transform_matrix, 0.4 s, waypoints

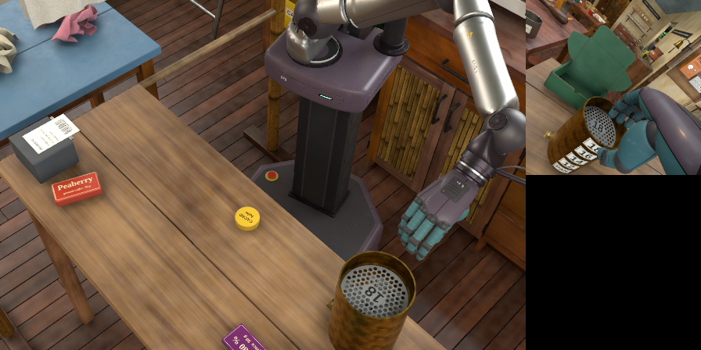R 503 470 268, 26 -11 -96, 93 -23 28, 47, tips 15 15 124, 21 78 125, 4 77 125, -13 77 122, -27 80 109. Camera 1179 531 1212, -54 -32 -78, -53 85 1
matrix: 0.249 0.934 0.256 0.503 0.967 -0.228 -0.111 0.470 -0.046 0.276 -0.960 0.268; gripper: 0.047; thumb: 0.015 0.015 0.124; index: 0.021 0.078 0.125; middle: 0.004 0.077 0.125; ring: -0.013 0.077 0.122; little: -0.027 0.080 0.109

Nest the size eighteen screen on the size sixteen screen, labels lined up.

matrix: 0.251 0.934 0.254 0.452 0.967 -0.228 -0.115 0.481 -0.049 0.274 -0.960 0.289; thumb: 0.015 0.016 0.124; index: 0.021 0.077 0.125; ring: -0.013 0.078 0.122; little: -0.028 0.080 0.109
